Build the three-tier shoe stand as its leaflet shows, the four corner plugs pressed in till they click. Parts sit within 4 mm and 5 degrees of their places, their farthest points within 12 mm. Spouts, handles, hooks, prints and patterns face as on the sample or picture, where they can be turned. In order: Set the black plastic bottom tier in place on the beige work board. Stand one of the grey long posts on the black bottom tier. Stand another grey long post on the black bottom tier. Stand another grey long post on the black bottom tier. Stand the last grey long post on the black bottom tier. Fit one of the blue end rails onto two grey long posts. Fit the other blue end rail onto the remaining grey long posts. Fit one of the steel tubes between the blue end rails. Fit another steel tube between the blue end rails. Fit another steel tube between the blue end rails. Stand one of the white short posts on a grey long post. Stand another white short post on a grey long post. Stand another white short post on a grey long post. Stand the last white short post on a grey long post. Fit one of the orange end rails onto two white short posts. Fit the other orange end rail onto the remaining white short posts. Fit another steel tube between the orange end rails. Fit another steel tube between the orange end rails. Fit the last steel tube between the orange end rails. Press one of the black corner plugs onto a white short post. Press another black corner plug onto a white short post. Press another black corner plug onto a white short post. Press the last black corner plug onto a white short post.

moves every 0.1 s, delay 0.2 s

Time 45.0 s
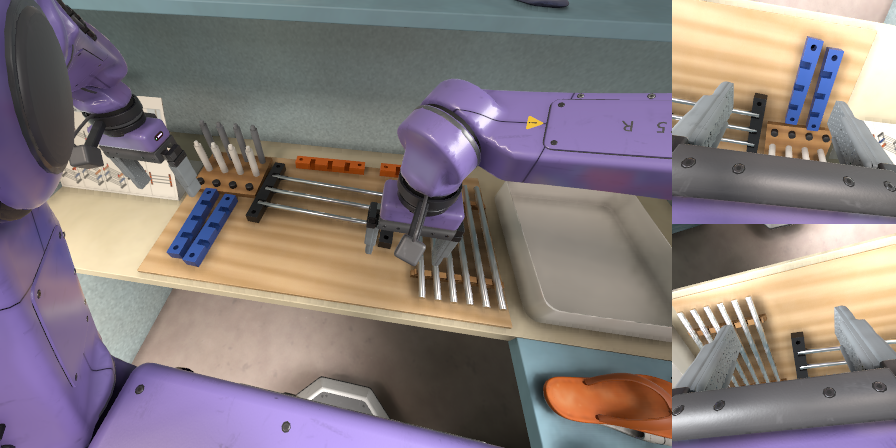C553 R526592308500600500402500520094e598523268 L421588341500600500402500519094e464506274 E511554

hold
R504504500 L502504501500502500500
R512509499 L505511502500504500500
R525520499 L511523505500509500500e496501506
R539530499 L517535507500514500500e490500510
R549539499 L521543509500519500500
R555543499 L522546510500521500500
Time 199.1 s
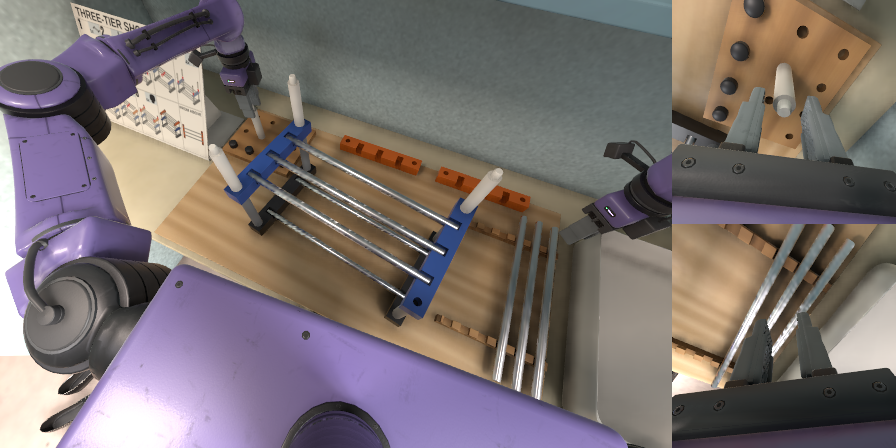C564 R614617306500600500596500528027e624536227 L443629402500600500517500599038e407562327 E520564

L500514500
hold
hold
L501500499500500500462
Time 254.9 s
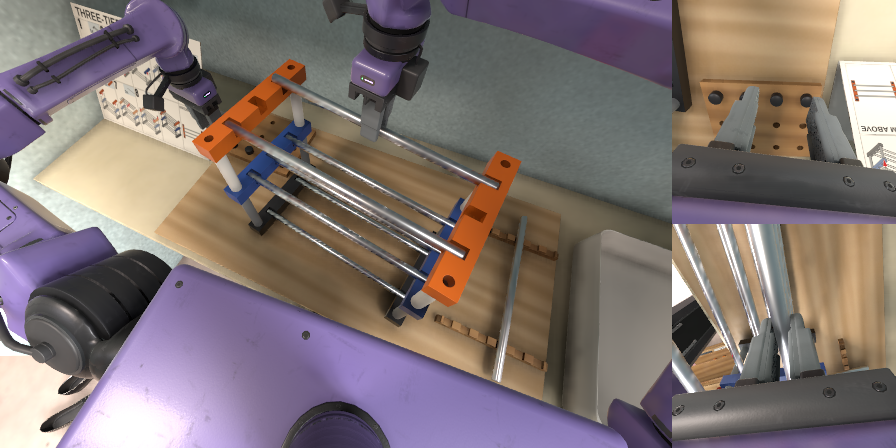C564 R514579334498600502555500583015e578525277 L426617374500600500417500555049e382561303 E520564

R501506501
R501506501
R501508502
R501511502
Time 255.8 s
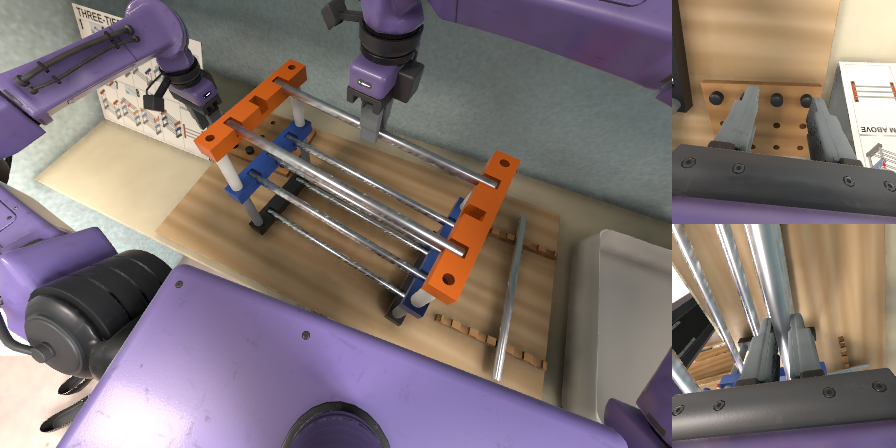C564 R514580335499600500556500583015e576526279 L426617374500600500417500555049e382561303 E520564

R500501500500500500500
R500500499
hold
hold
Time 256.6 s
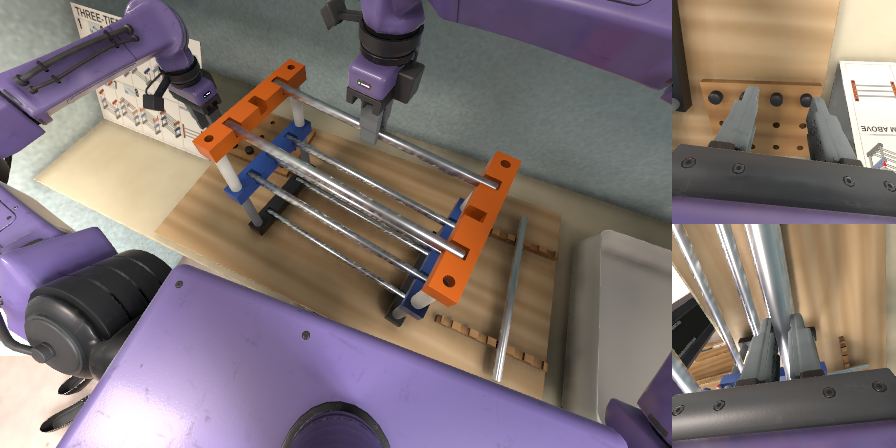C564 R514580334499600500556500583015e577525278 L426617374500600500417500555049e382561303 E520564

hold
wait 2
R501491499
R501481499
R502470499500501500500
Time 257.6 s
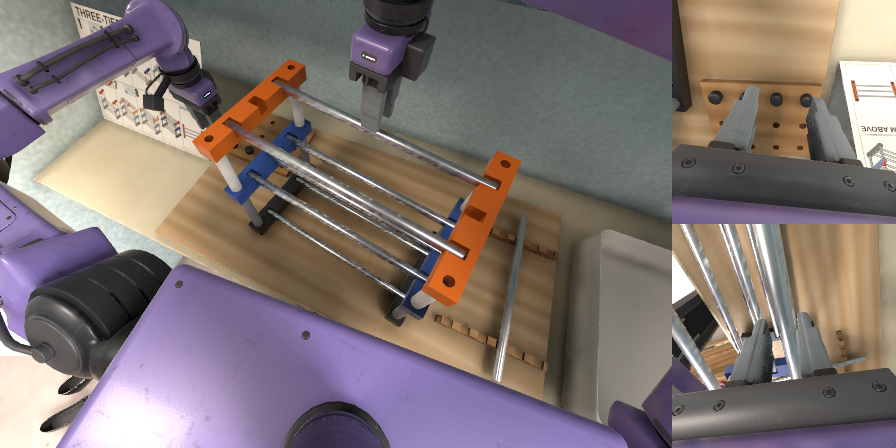C564 R515569333499600500558500582027e576521274 L426617374500600500417500555049e382561303 E520564

R551478469502517502500
R558487464502519503500
R561495462503521503500
R561505462503521503500
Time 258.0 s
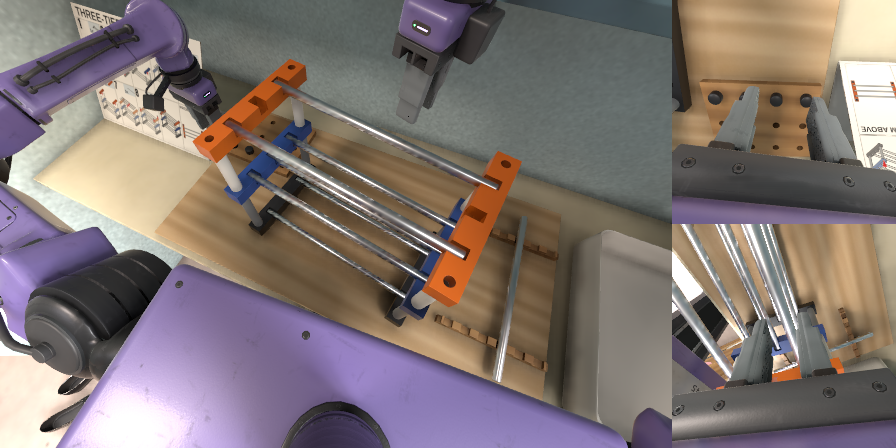C564 R527561326498600503569500573027e585518267 L426617374500600500417500555049e382561303 E520564

R560513462504522503500
R559521463504523502500
R558527464503523502500
R555533466502523501500
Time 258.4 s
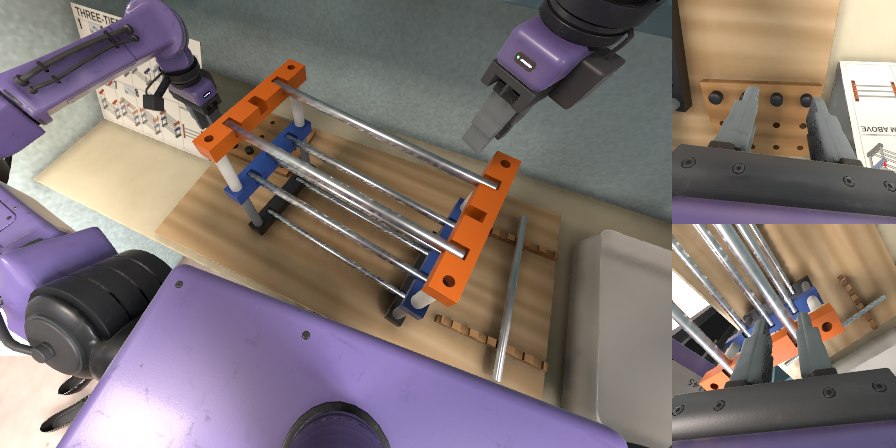C564 R550564312495599509586500551027e609523246 L426617374500600500417500555049e382561303 E520564

R553539467501523501500
R550545470500523500500
R548549472499523499500
R545553475498522499500
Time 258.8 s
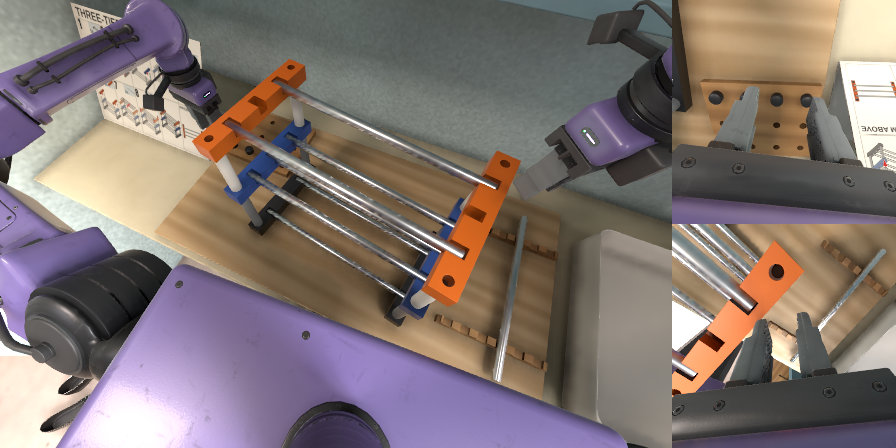C564 R568575301496599513596501527027e622535230 L426617374500600500417500555049e382561303 E520564

R543557477497521499500
R540560479496521499500
R537563482495520499500
R534565485494520500500
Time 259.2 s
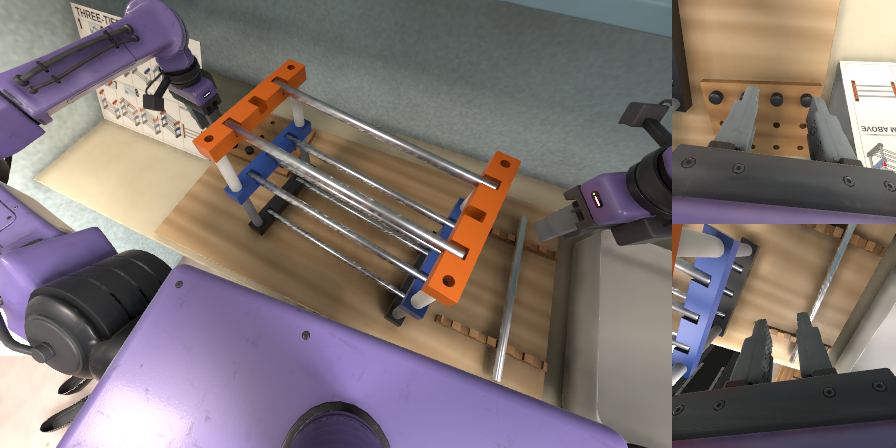C564 R581591294499599512600501505027e628546220 L426617374500600500417500555049e382561303 E520564

R531567487494519500500
R527569490494519500500
R523570492495518500500
R519570494496517500500
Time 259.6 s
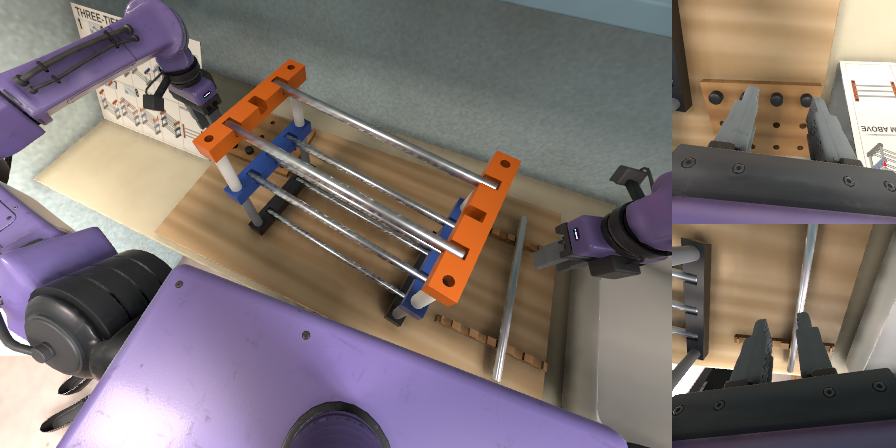C564 R593615289500600504598501480027e630561211 L426617374500600500417500555049e382561303 E520564

R514567496497515500500
R509556497498512500500
R504542498499509500500
R502525499
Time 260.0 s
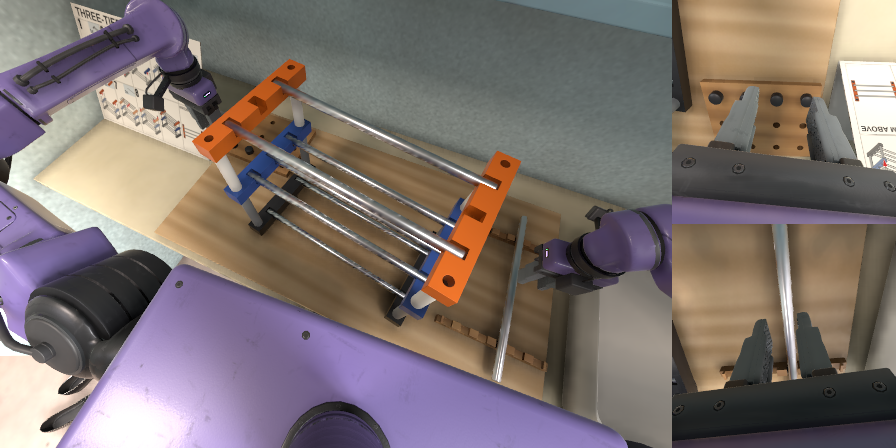C564 R598635288500600500593500464027e631565211 L426617374500600500417500555049e382561303 E520564

R500512500501503500500
R500503500
hold
hold
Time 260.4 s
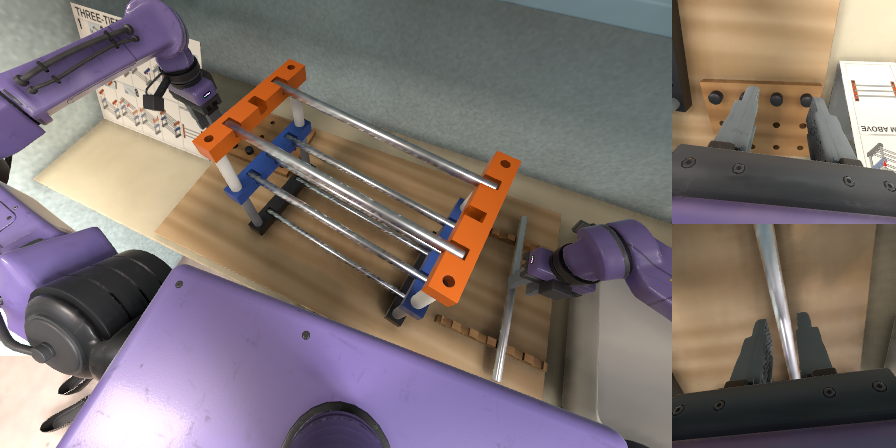C564 R599643287500600500591500458027e631565213 L426617374500600500417500555049e382561303 E520564

hold
R499510500
R499519500
R499525499
R500522500
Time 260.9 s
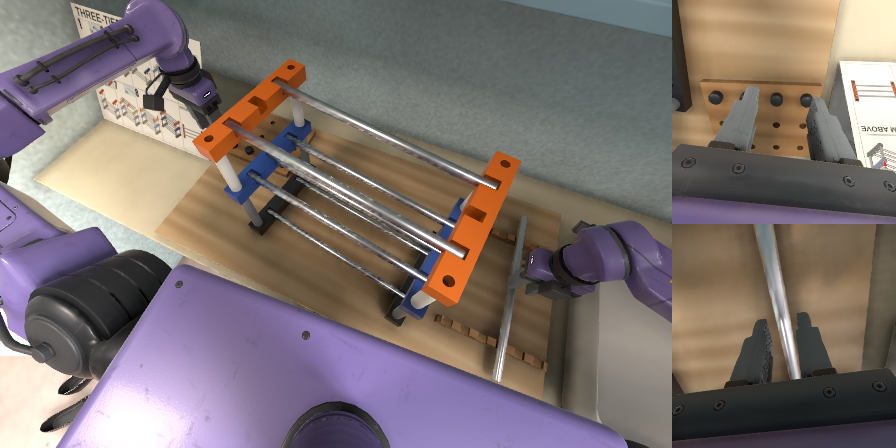C564 R598645287500600500591500458027e631565214 L426617374500600500417500555049e382561303 E520564

R500515500
hold
hold
R500500500500500500473
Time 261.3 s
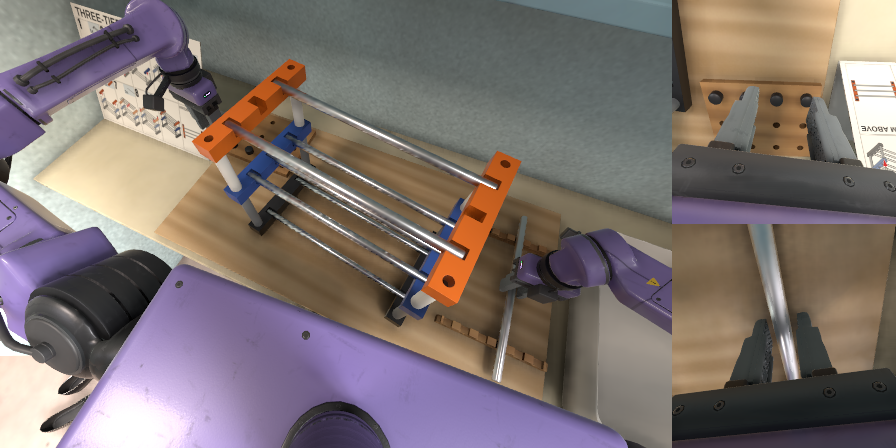C564 R598652287500600500591500458027e631565217 L426617374500600500417500555049e382561303 E520564

hold
hold
hold
hold
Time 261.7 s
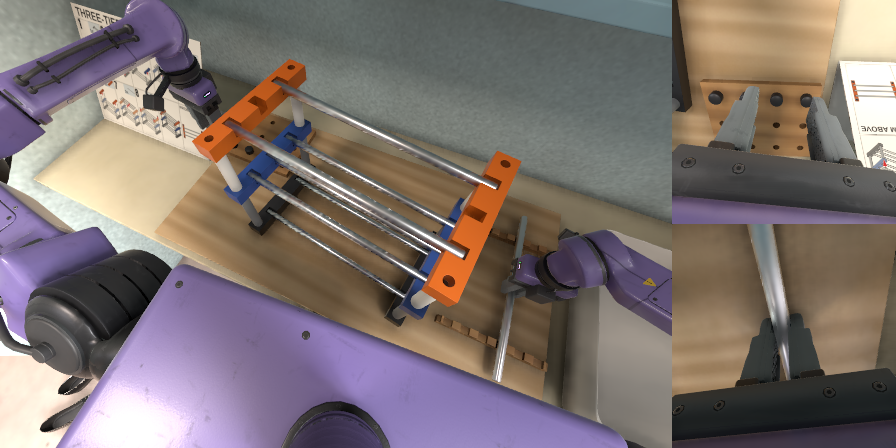C564 R598652287500600500591500458015e631565217 L426617374500600500417500555049e382561303 E520564

hold
R500493499
R500485499
R499471499
R499458498
R498444498
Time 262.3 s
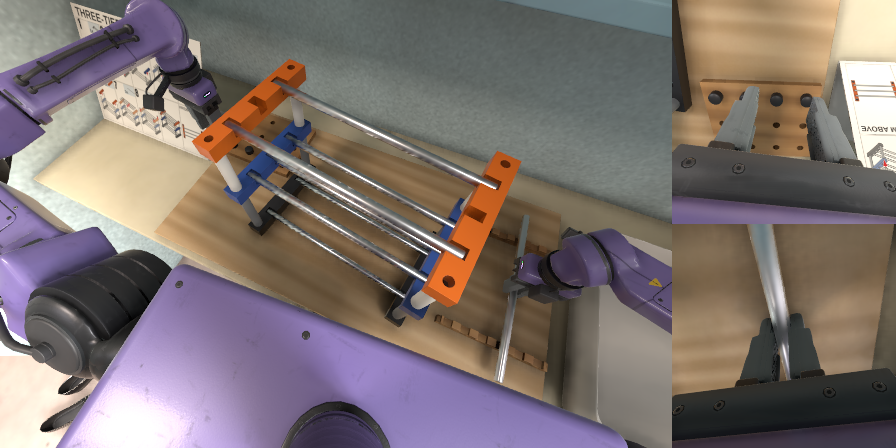C564 R598648287500600500591500458015e631565214 L426617374500600500417500555049e382561303 E520564

R496435497500499500500
R494429496
R491428496500498500500
R487427498500496500500
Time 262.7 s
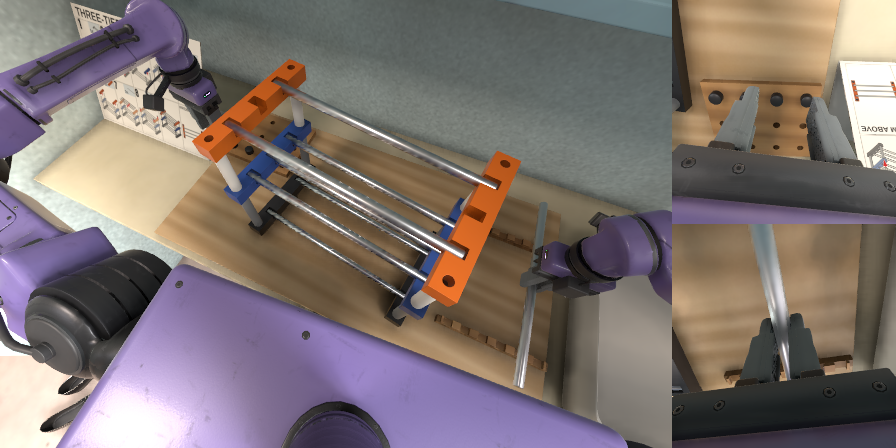C564 R598631286500600501591500458015e630566210 L426617374500600500417500555049e382561303 E520564

R484428500500493499500
R479429504500488499500
R475431506500484500500
R470434510500479500500
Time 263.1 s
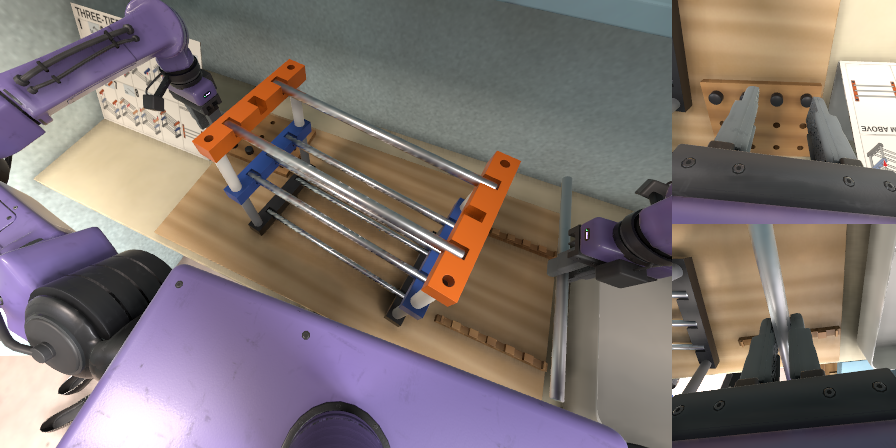C564 R593607286500600501593500463015e630562210 L426617374500600500417500555049e382561303 E520564

R465437513500477500500
R460441516501476500500
R456445519501475501500
R452451522501475501500e478457537
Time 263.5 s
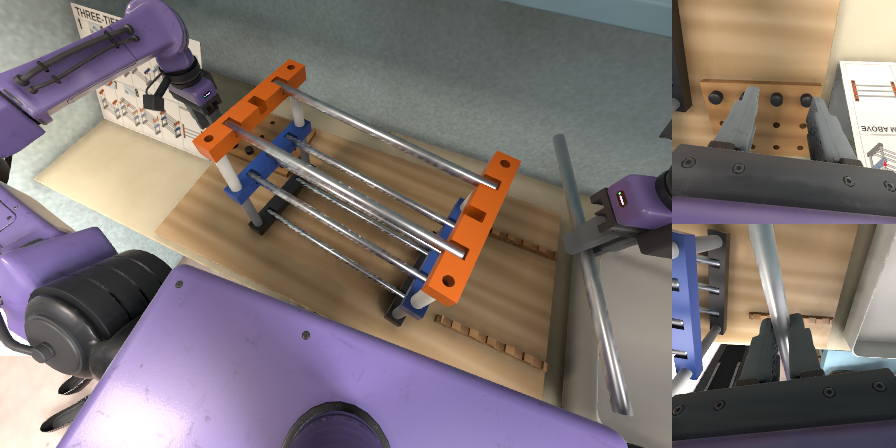C564 R584585289501600501599499486015e628547217 L426617374500600500417500555049e382561303 E520564

R449456524501475501500e474460541
R445462525501475501500e471464543
R442467527501475501500
R439473528501474501500
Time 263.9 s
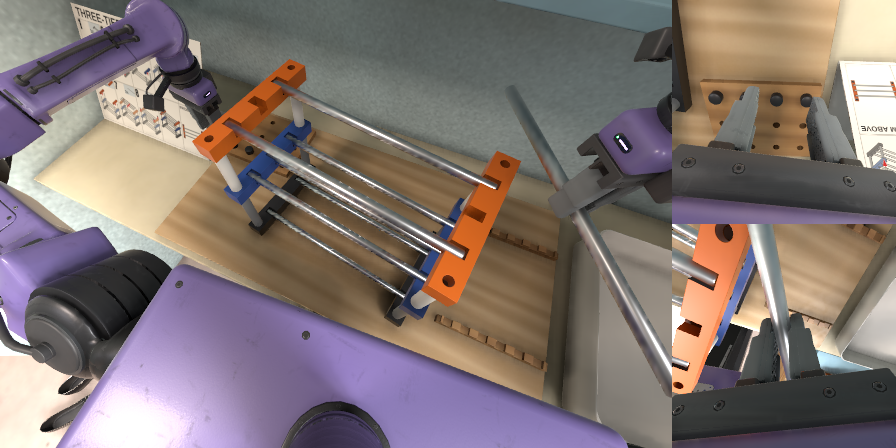C564 R566568297500600502598500517015e618529232 L426617374500600500417500555049e382561303 E520564

R437479528501475501500
R434485528501475501500
R433490529501475501500
R432497529501475501500
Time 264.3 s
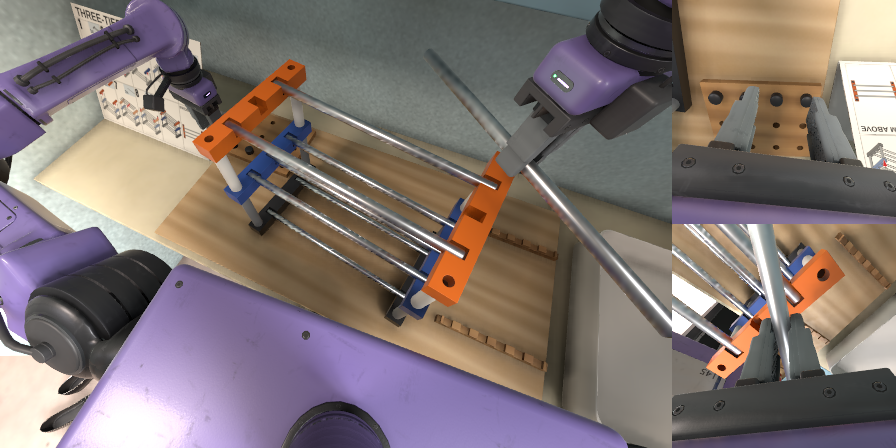C564 R546559306499600502589500545015e605519247 L426617374500600500417500555049e382561303 E520564

R431503528501476501500
R432511526501477501500
R434518524501478501500
R443526520501481501500
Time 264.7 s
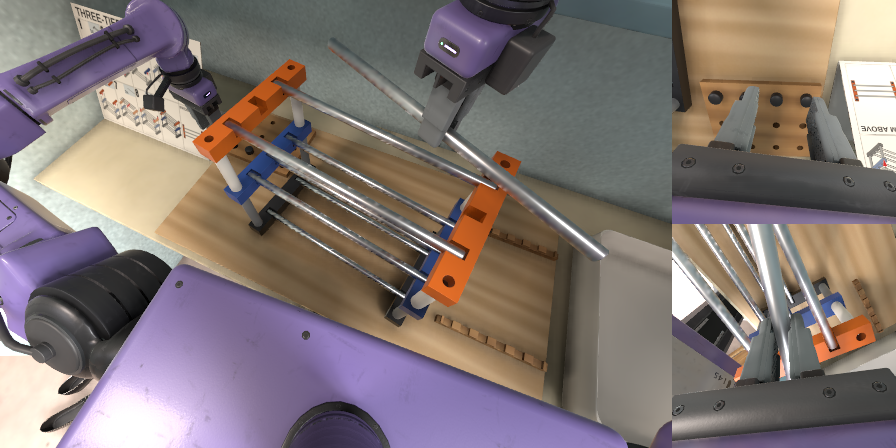C564 R526559314498600502576500565015e593516258 L426617374500600500417500555049e382561303 E520564

R455531516501484501500
R471531510500488501500
R485526506500492501500
R494517503
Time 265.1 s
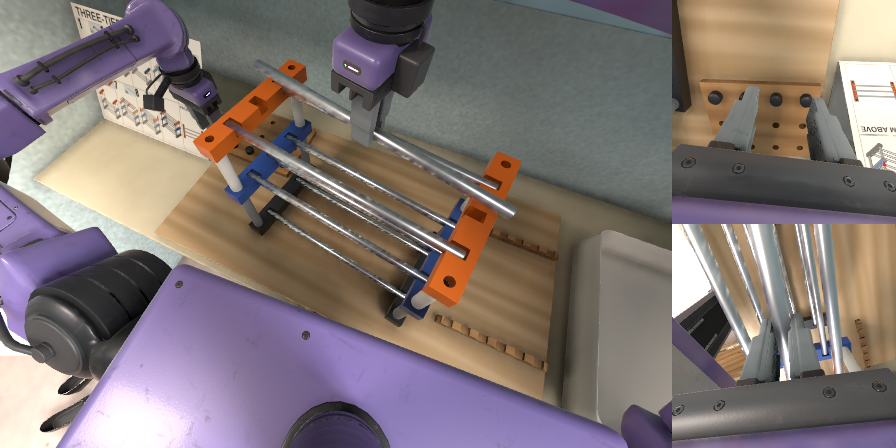C564 R507568321498600502559500581015e578520272 L426617374500600500417500555049e382561303 E520564

hold
hold
hold
hold
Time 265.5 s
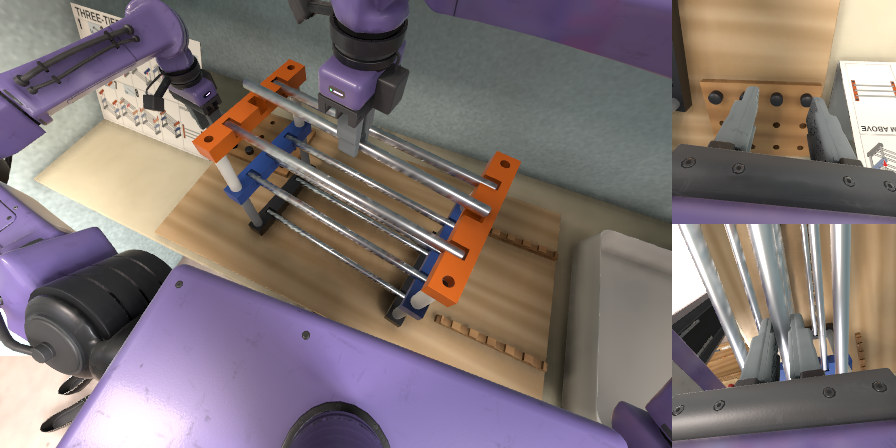C564 R505573321497600502556500583015e577522274 L426617374500600500417500555049e382561303 E520564

hold
R501501500501499501500
R501503500
R501505500
R500505500500500500500
R500506500
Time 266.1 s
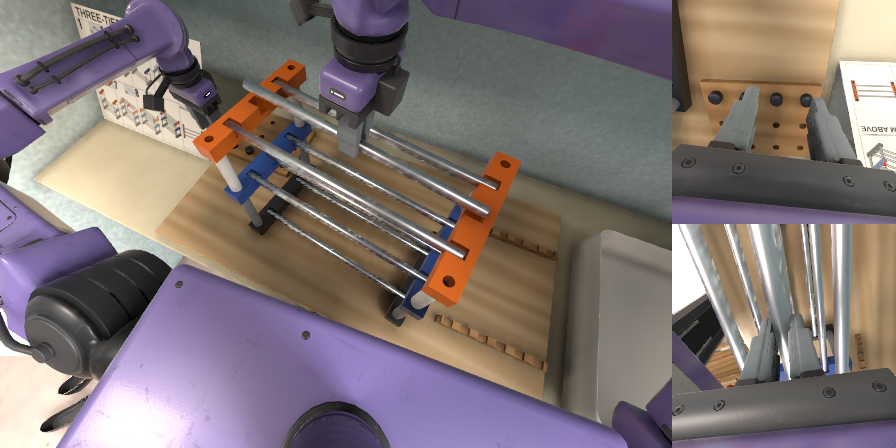C564 R505573321496600503555500583015e578522274 L426617374500600500417500555049e382561303 E520564

R500506499
R501506499
R501506499
R501506499
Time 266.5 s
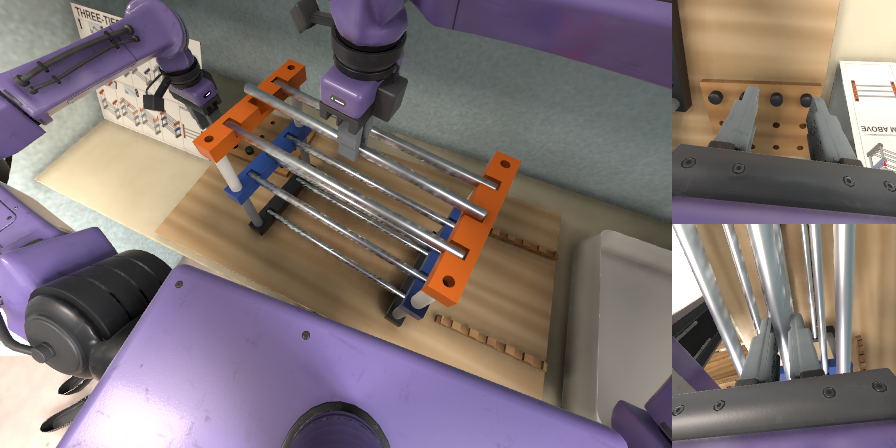C564 R505575321496600503555500583015e578523275 L426617374500600500417500555049e382561303 E520564

R501506499
R501506500
R501507500499500499500
R501507500498500498500
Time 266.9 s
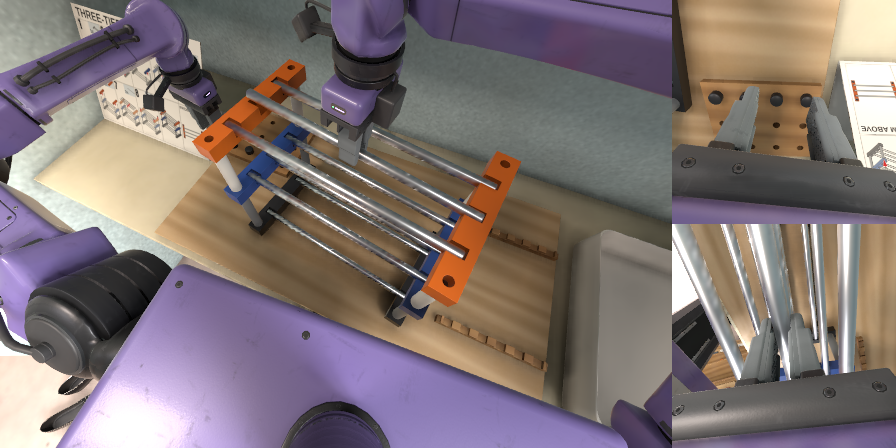C564 R505578321496600503555500583015e579524275 L426617374500600500417500555049e382561303 E520564

R500507500498500498500
R500506500499500498500
R500506500
R500506501500500500500
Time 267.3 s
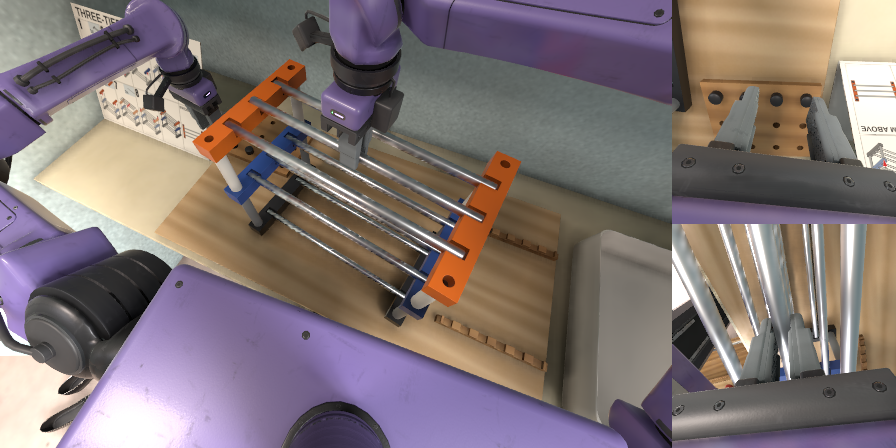C564 R506580321499600501555500583015e578524276 L426617374500600500417500555049e382561303 E520564

R500508501
R500510502
hold
R500509501
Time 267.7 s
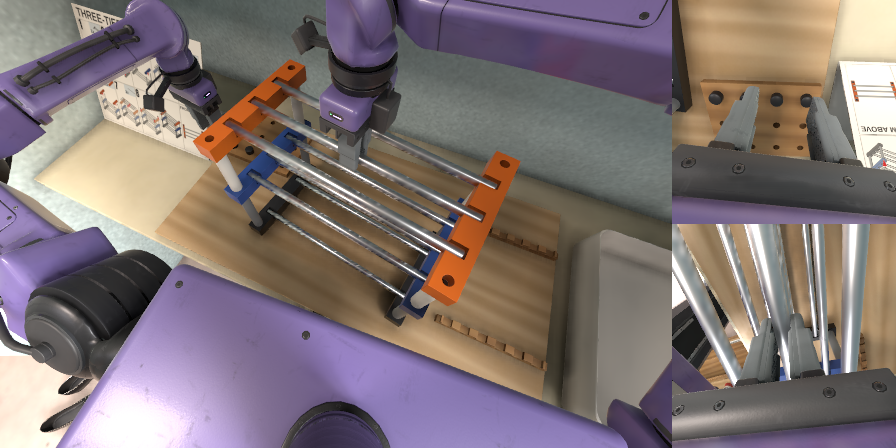C564 R506580322499600500555500583015e577524277 L426617374500600500417500555049e382561303 E520564

R500507501
R500505500
R500503500
R500501500500500500500
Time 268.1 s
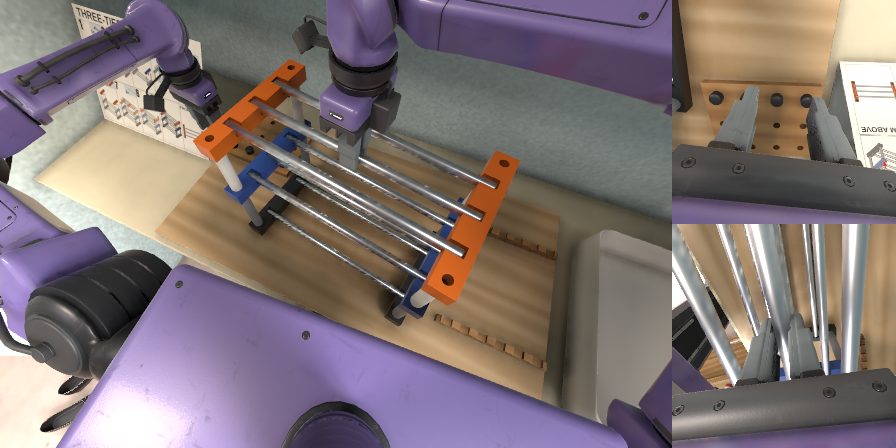C564 R506580322499600500555500583015e577524277 L426617374500600500417500555049e382561303 E520564

R500500499
hold
hold
hold
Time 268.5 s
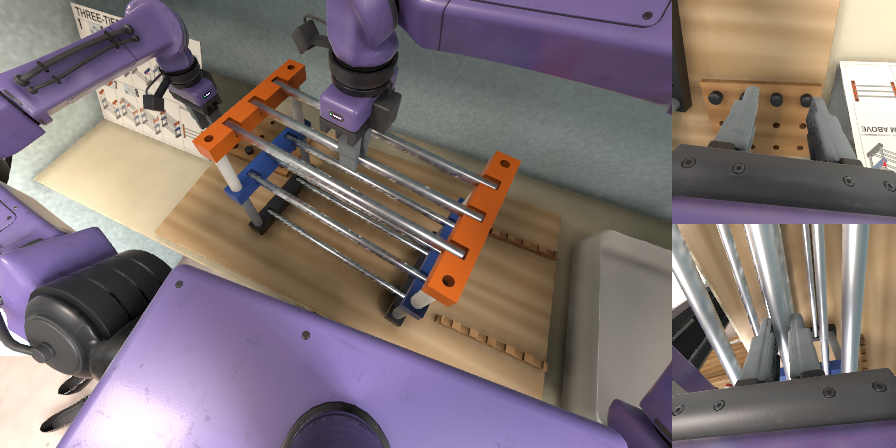C564 R506580321499600500555500583015e577524276 L426617374500600500417500555049e382561303 E520564

R500500500500500500512
hold
R500500500
hold
hold
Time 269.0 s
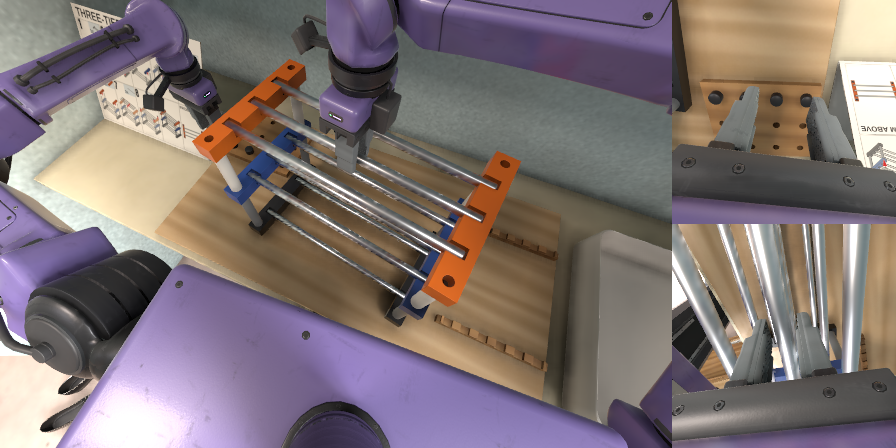C564 R505580321499600500556500583027e577524276 L426617374500600500417500555049e382561303 E520564

hold
R500491500 L506504502501499500489
R501482500 L513510504502498499500
R502472499 L524518509503496498500
R505468497500501500500 L534526512505494497500
R515466494500503499500 L541534515507493496500
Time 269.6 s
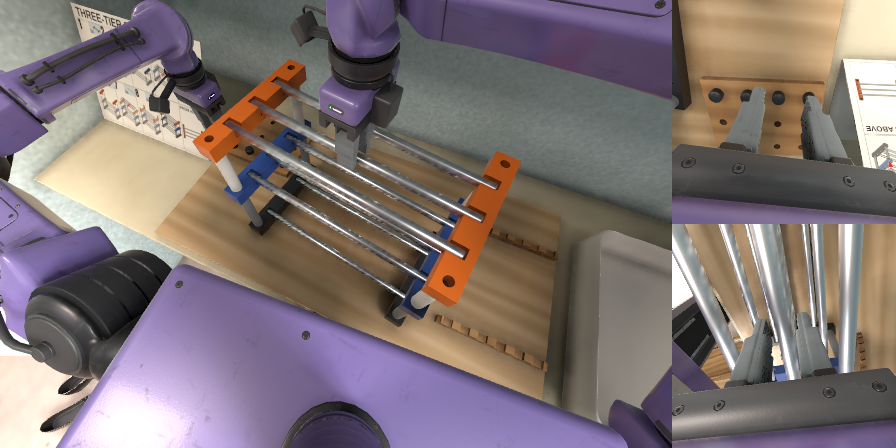C564 R506577321499600500555500583027e577523276 L429619375501600501416500554038e383560303 E520564

R528468489499504499540 L544539515508492496500
R544472483499506499540 L540543513508493495500
R556478477499507499540 L533544510508494496500
R565487473499508498527 L522539507507496496500
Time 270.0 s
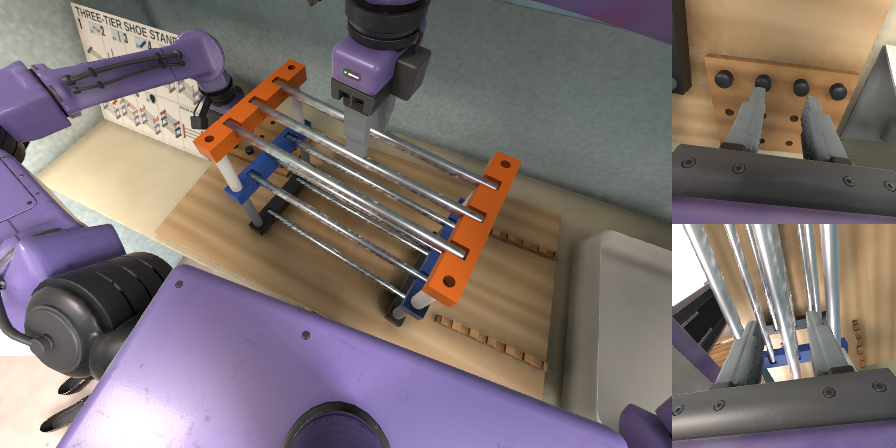C564 R511566319500600500558500581059e578519271 L441630380504600508412499547038e388557310 E520564

R568495471498508498500 L512530504505497497500e506508508
R568504471498508498500 L505518502e501508503
R568511472497508498500
R567518473498509498500
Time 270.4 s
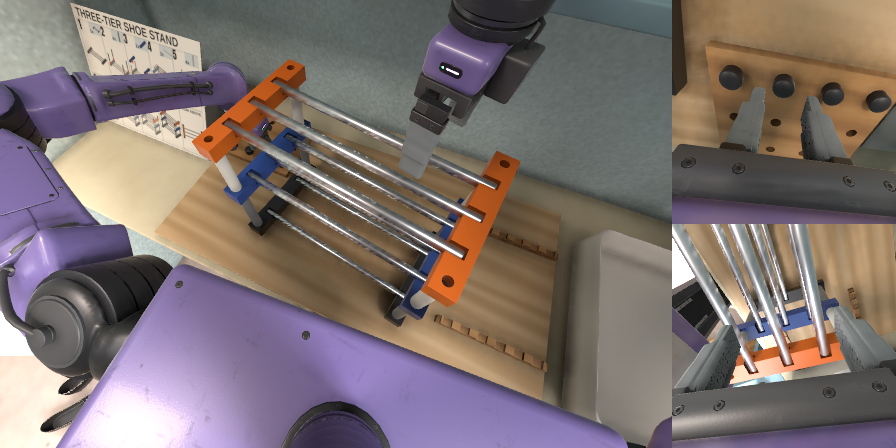C564 R532562311501600499565500576094e593517260 L448643382507599515410500543038e392557315 E520564

R567523475498510498500
R565529477498511498500
R564533480498512498500
R562538483499513499500
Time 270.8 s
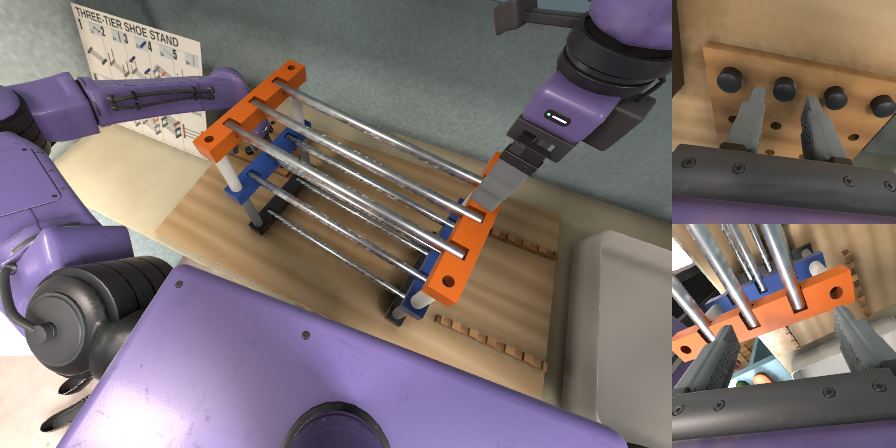C564 R554567302502600498573500569094e609523246 L449644382507599516409500542038e392559315 E520564

R560541486500514499500
R559545490501514500500
R557547494501515500500
R556550499501515500500
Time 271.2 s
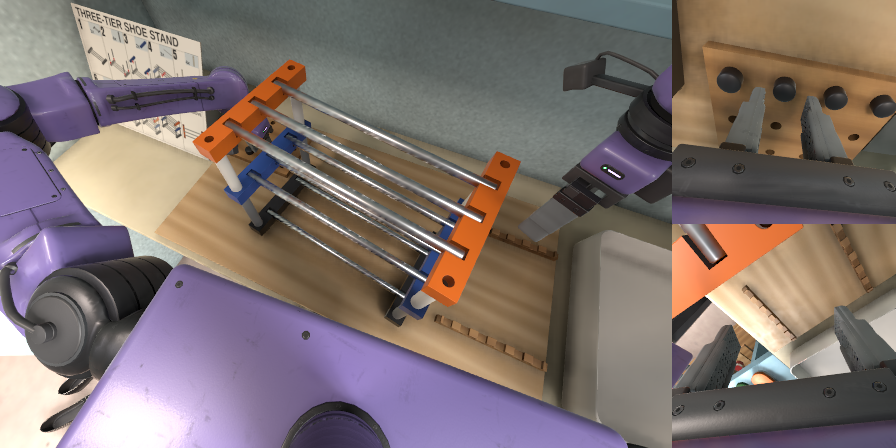C564 R577581296502600497583500556094e623536230 L449644382507598516409500542038e392559315 E520564

R554551503502515500500
R553552508502515500500 L500501500
R552552512502514500500
R550551518502512500500
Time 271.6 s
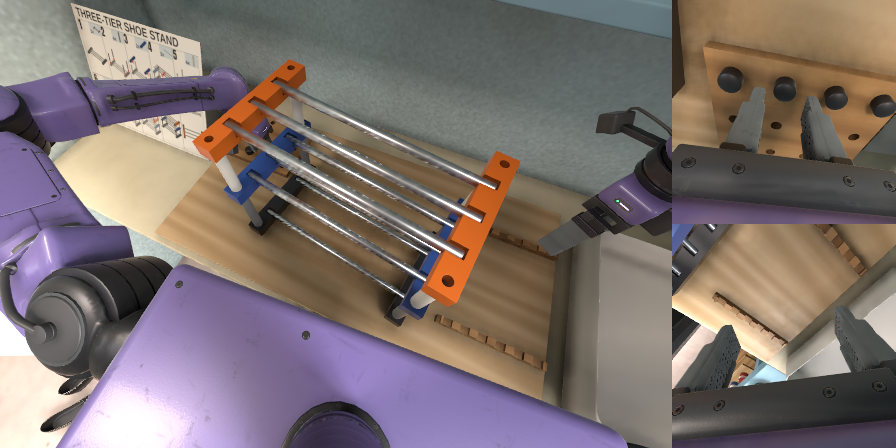C564 R593596296500600498591500542094e628546223 L449644382507598516409500542038e392559315 E520564

R547548521501509500500
R538539522501506499500 L500500500
R528528519
R516516513
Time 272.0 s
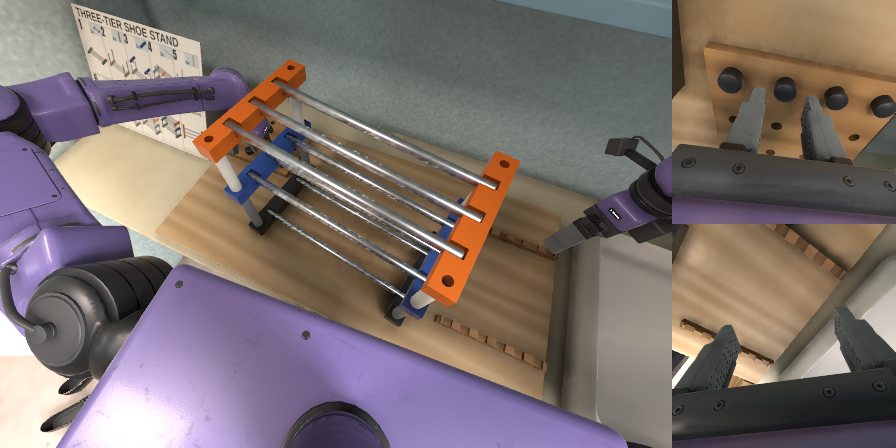C564 R609612302499600499595501530094e630553221 L449644382507598516409500542038e392559316 E520564

hold
hold
hold
hold
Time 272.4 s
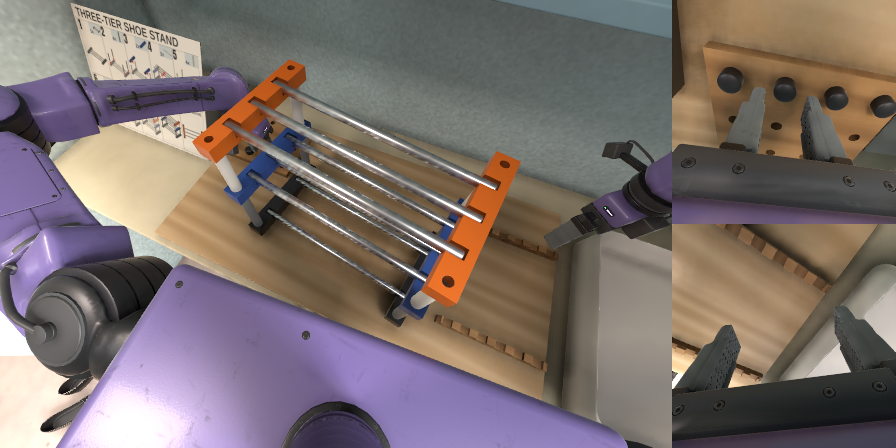C564 R614617306500600500596500528094e630554224 L449644382507598516409500542038e392559315 E520564

L500506500
L500511501
L500515500500500501500
L500515500
L500511500
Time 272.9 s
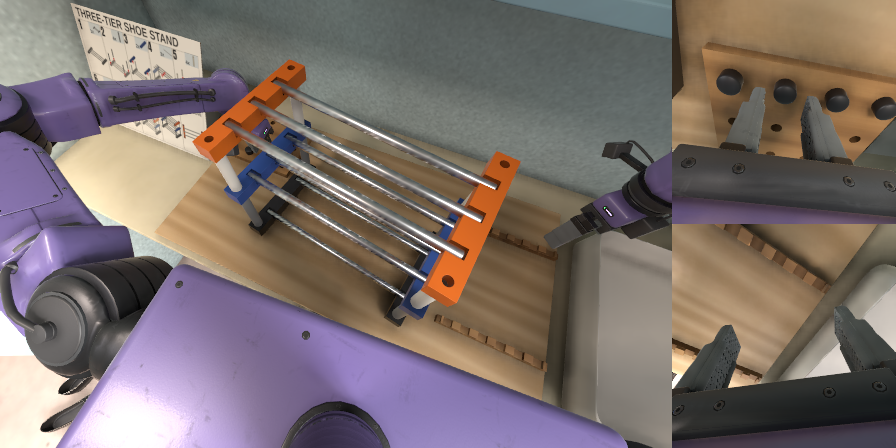C564 R614617306500600500596500528094e630554224 L449646382507598516409500542038e393559316 E520564

hold
hold
L500500500500500500462
hold
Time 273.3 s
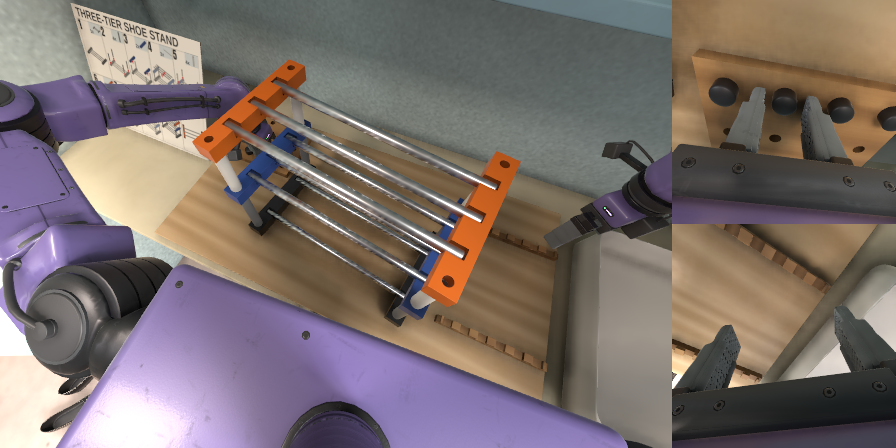C564 R614617306500600500596500528094e630554224 L449650382506599516409499542038e394560317 E520564

hold
hold
hold
hold
L500493499
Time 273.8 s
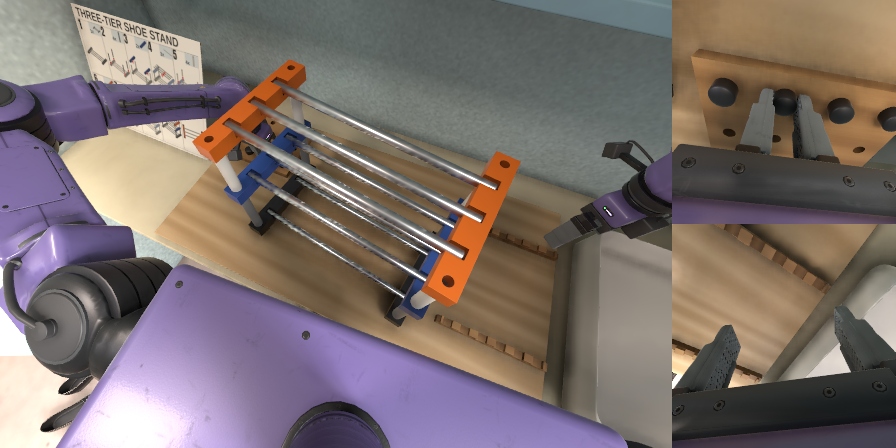C564 R614617306500600500596500528094e630554224 L449650382506599516409499542023e394560317 E520564

L500485499
L500469499
L500456499
L501442498
L503435496500501500500e490491487
